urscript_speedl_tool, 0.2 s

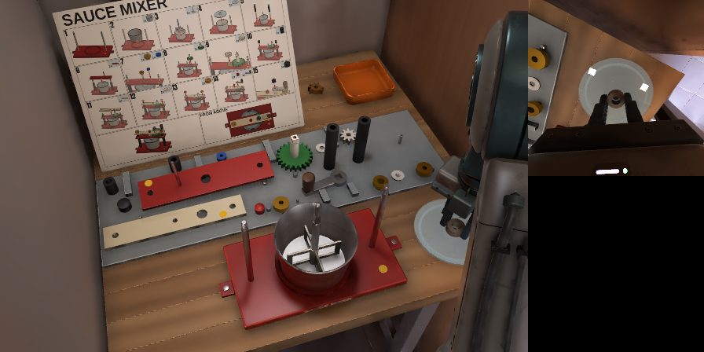R 300 692 454, 0 100 0, 72 0 -70, 28. Camera 1599, -3 77 64, 100 4 0

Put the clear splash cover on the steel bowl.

speedl(in_tool([-0.004, -0.002, -0.152, 0.00, 0.00, 0.00]), a=5)
rq_move(255)
